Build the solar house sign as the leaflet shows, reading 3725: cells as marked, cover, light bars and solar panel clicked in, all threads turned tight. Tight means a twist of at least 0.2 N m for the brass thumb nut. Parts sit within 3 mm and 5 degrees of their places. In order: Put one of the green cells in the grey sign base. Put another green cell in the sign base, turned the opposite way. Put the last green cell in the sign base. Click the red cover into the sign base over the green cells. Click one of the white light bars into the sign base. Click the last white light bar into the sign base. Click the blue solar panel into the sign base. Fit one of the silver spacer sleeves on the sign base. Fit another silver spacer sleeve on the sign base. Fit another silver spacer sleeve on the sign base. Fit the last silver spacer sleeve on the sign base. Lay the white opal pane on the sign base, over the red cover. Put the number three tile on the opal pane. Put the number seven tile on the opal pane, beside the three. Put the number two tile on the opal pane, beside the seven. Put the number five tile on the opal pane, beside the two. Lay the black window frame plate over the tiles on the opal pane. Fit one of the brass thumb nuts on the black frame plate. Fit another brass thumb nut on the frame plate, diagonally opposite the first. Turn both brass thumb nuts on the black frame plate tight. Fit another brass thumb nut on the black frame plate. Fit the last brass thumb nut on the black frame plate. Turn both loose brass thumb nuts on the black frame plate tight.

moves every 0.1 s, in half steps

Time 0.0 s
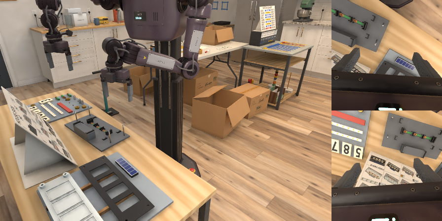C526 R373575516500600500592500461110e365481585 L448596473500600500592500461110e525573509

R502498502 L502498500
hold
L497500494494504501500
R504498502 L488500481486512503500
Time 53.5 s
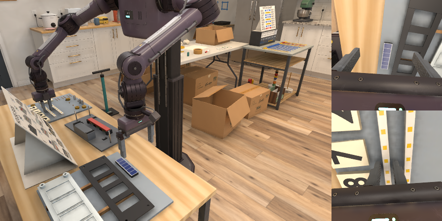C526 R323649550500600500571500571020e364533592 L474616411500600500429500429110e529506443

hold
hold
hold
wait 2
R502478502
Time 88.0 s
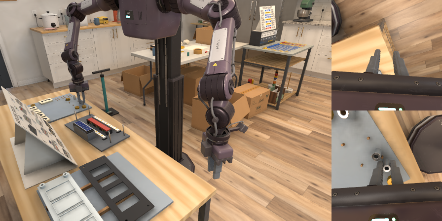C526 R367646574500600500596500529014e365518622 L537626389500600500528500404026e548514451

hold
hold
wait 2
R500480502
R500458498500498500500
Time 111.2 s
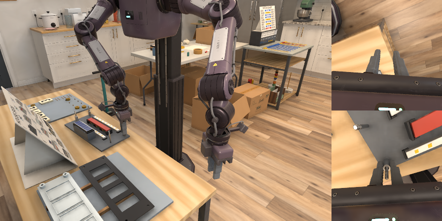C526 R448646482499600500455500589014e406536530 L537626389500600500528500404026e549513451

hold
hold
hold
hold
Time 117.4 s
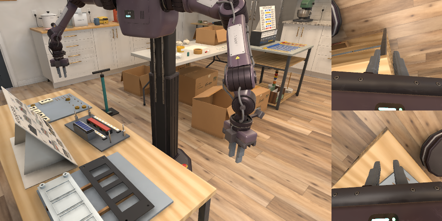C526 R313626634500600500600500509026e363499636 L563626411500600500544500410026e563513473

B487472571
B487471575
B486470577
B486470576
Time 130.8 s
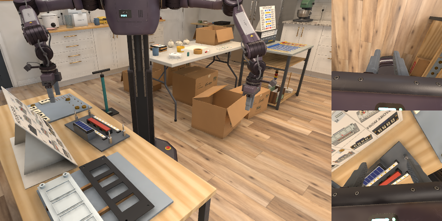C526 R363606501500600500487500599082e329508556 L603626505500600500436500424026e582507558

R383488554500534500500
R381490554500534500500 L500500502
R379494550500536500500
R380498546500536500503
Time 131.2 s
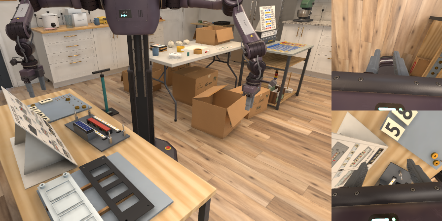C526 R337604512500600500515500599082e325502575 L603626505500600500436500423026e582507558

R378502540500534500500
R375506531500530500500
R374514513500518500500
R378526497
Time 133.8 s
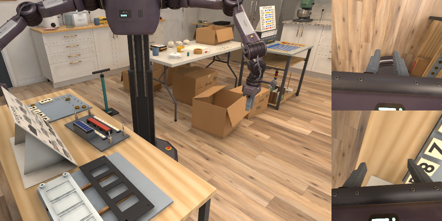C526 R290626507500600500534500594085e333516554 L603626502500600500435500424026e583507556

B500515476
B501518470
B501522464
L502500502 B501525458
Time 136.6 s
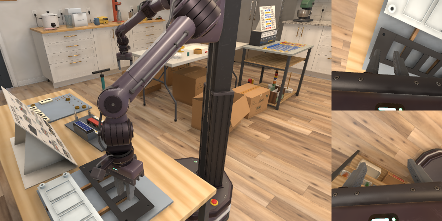C526 R425626678500600500598500480085e478516643 L466626368500600501416500554026e516507396

B501532446
B501529451
B501526456
B501523462
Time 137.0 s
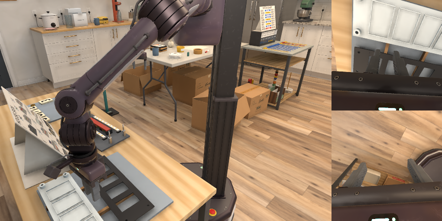C526 R451626682500600500594500465085e498516638 L444626368500600501425500566026e497507389

B501520468
B501516474
B500512480
B500508486
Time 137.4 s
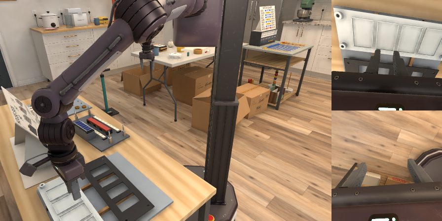C526 R464626681500600500591500458085e508516634 L431626370500600501431500572026e487507386

B500504492
hold
hold
hold
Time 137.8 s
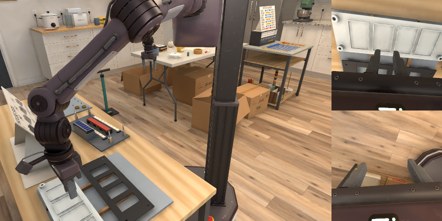C526 R467626682500600500590500456085e509516634 L429626371500600500432500573026e485507385

hold
hold
L492516505500502500500
L481534510
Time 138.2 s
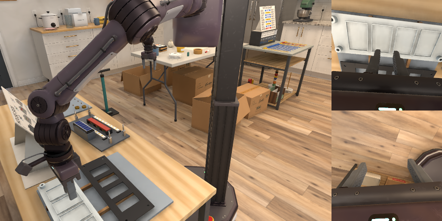C526 R467626682500600500590500456085e509516634 L428628372500600501432500574026e484508386

L477538512500504500500
L483530509
L492516505
L500504500
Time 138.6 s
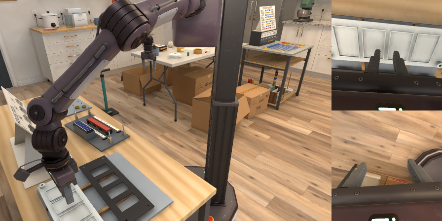C526 R467626682500600500590500456085e509516634 L424634373500600500433500575026e478513391

hold
hold
L502524500
L502546500
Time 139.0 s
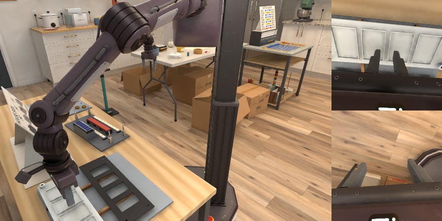C526 R467626682500600500590500456085e509516634 L425638373500600500433500575026e477515392

L502550498
L502542498498502502500
L504524500
hold
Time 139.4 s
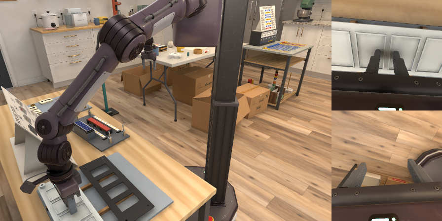C526 R467626682500600500590500456085e509516634 L425645373500600500434500575026e474521396

hold
L500500498500500500474
hold
hold
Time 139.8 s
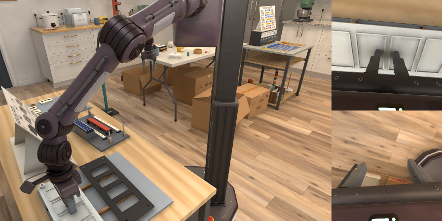C526 R467626682500600500590500456085e509516634 L424645373500600500434500575026e474521396

hold
hold
hold
hold
hold
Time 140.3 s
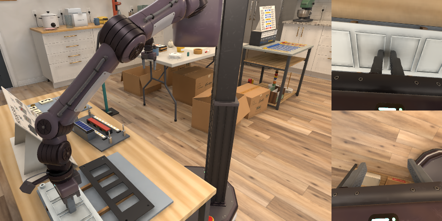C526 R467626682500600500590500456085e509516634 L424645373500600499434500575014e474521396

L506478503
L513458509
L535444531502496500500
L563442560502496500500
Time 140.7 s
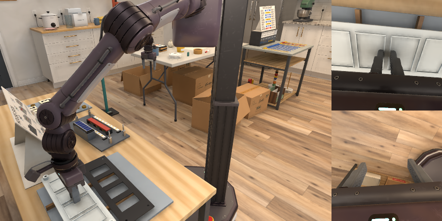C526 R467626682500600500590500456085e510516634 L430636378500600500433500574014e480514389

L577448583
L578460597502498500500
L569470610502496500500
L556476621
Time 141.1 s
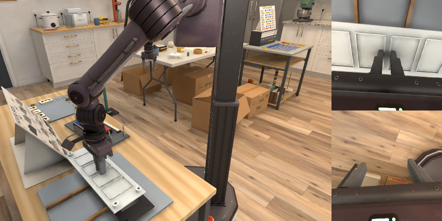C526 R467626682500600500590500456085e509516634 L446628400499600500431500573014e495506381

L535480628500498498500e484496505
L517484630e452504518
L497488630502498500500e435512528
L483492629502498500500e418522545
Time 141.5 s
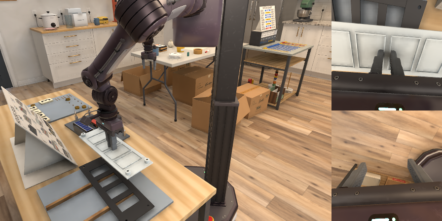C526 R467626682500600500590500456085e509516634 L447625429500600500430500571014e487507384

L465494627502498500500e404522560
L453494622500498500500
L442494617500498500500
L436498613502498500500
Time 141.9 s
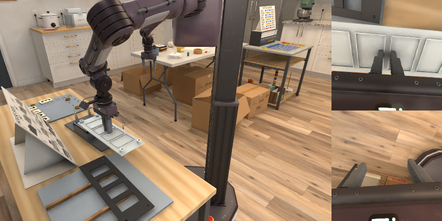C526 R467626682500600500590500456085e509516634 L436625456500600499429501570014e467512399

L428500610502498502500
L425500606500498502500e430518608
L423502604500496500500e440518617
L421502598e454518618
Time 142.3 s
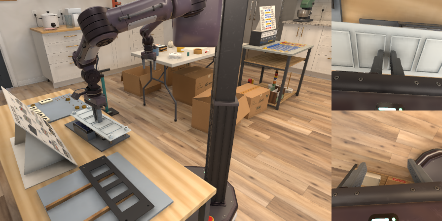C526 R467626682500600500590500456085e510515634 L419626480501600500427501568014e452517422

L430504584502498502500e469516606
L442504567e480514595
L458506547
L473506528
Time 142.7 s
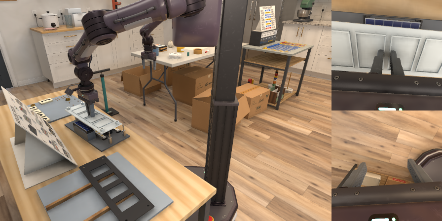C526 R467626682500600500590500456085e510515634 L407628494500600500427500568014e448520442

L489504511
hold
hold
L502498496500498500500
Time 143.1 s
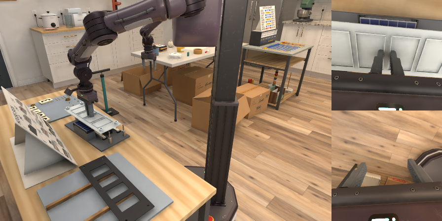C526 R467626682500600500590500456085e510515634 L406628495500600500426500568014e448521445

hold
hold
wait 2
L502496496
L503496494
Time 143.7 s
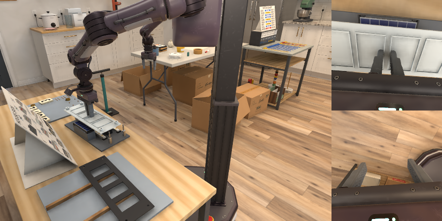C526 R467626682500600500590500456085e510515634 L406629495500600500426500567014e448521445

hold
hold
hold
L515502513
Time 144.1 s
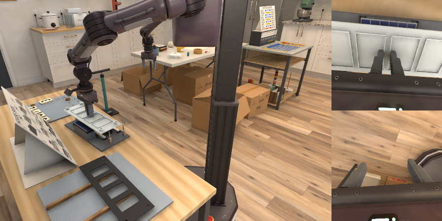C526 R467626682500600500590500456085e510515634 L406629495500600500426500567014e448521445

L528508527
L531510531
L526510524
L517514514
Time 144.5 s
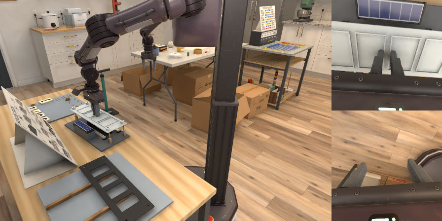C526 R467626682500600500590500456085e510515634 L412632501500600500426500567014e448523448

L508518503
L502510496
hold
hold
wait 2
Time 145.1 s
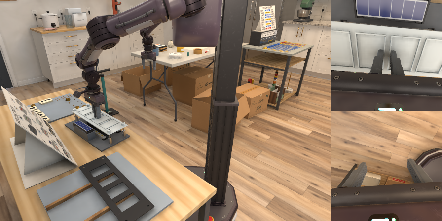C526 R467626682500600500590500456085e510515634 L412634501500600500426500567014e449525449

L502514498
L502528498
L502530498
L500520498
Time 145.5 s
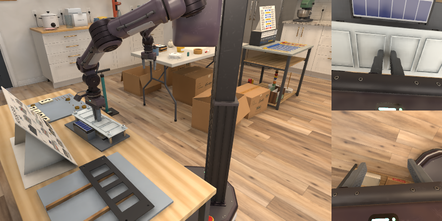C526 R467626682500600500590500456085e510515634 L412639501500600500426500567014e450528451

L502510498
hold
hold
L502498496500498500510
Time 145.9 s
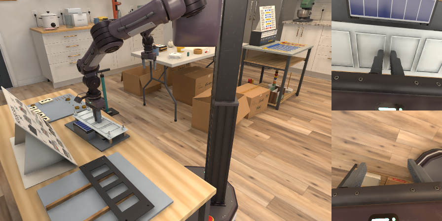C526 R467626682500600500590500456085e510515634 L412641501500600500426500567014e450529452

L502498496500498500508
hold
hold
hold
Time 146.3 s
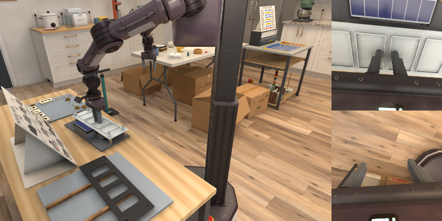C526 R467626682500600500590500456085e510515634 L412641501500600500425500567022e450529452

hold
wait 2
R519498486500502500500 L505478494500502500500
R539498471500504500500 L508456483500506500503
R566496458500506500500 L515444447500512502500
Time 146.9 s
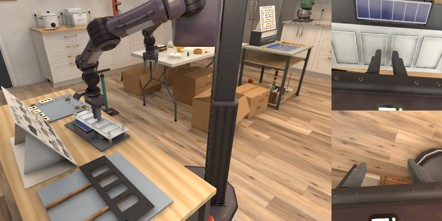C526 R472626678500600500589500454085e516513636 L413635499500600500428500569022e449526448

R585494443500510502500 L524446408500516500505e499454402
R596494432500512502500 L531454380500520500500e510452388
R599496428500510500500 L533466370500522500508e524456390
R588498435500508500500 L534476366500522498500
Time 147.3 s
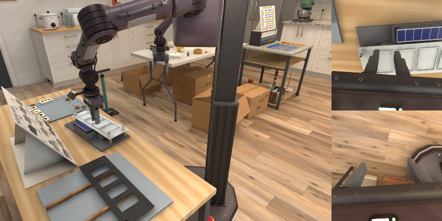C526 R493626664500600501585500448085e536502638 L419625472499600499439500579030e452516423

R571500450498508500500 L534482368502522498500
R551500464498506500500 L534488366500522498500
R534498477 L534488366500522500504
R519500488500502500500 L534490366500522500500
